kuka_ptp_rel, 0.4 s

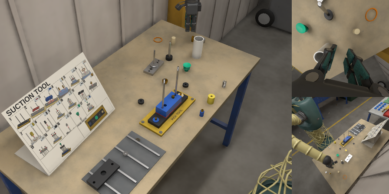R joints 133 38 7 87 -42 -52 -13, 772 -531 153, -4 -2 -100, 33 -95 0, 32. Torso joints 630. Base. Camera 501 951 1058, 24 -68 -69, -94 -34 1

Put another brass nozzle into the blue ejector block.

PTP_REL {A1 -6.04, A2 2.41, A3 -1.23, A4 -8.18, A5 3.91, A6 0.25, A7 2.37}
